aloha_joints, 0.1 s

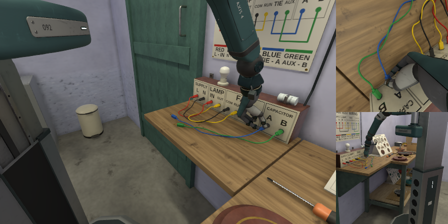R joints -18 81 64 17 -119, 688 165 47, 66 -34 -67, -39 61 -69, 1, tips 15 36 124, 16 59 125, 6 45 63. Torso joints 860. Base. Camera 339 -325 368, 2 89 -45, 100 -3 -2
[-0.313, 1.415, 1.123, 0.289, -2.075, 0.01, 0.015, 0.036, 0.124, 0.016, 0.059, 0.125, 0.006, 0.045, 0.063, 0.860, 0.000, 0.000, 0.000]

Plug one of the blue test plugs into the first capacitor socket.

[-0.313, 1.417, 1.114, 0.295, -2.076, 0.00, 0.016, 0.044, 0.122, 0.017, 0.051, 0.123, 0.006, 0.045, 0.063, 0.860, 0.000, 0.000, 0.000]
